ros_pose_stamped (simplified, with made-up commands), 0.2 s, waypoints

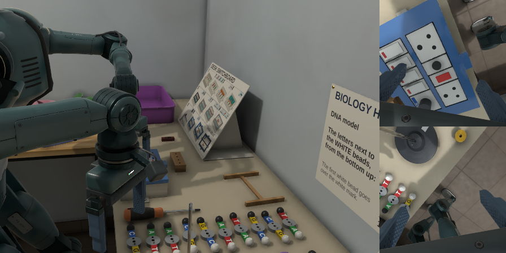R 300 -399 175, 1 0 -100, -62 -78 0, 110. L 354 53 96, 1 0 -100, -79 61 -1, 108. Base. Camera 271 -946 562, 24 90 -35, 97 -25 4
right_pose: {position: {x: 0.3003, y: -0.3990, z: 0.1747}, orientation: {x: -0.945, y: 0.328, z: -0.003, w: 0.001}}
right_gripper: {position: 0.1100}
left_pose: {position: {x: 0.3536, y: 0.0526, z: 0.0959}, orientation: {x: -0.439, y: 0.898, z: -0.003, w: 0.006}}
left_gripper: {position: 0.1083}
base: {forward: 0.0000, left: 0.0000, turn_left: 0.000}

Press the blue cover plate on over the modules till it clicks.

right_pose: {position: {x: 0.3001, y: -0.3991, z: 0.1743}, orientation: {x: -0.945, y: 0.328, z: -0.002, w: 0.001}}
left_pose: {position: {x: 0.3702, y: 0.0517, z: 0.0957}, orientation: {x: -0.587, y: 0.810, z: -0.004, w: 0.008}}
base: {forward: 0.0000, left: 0.0001, turn_left: 0.000}
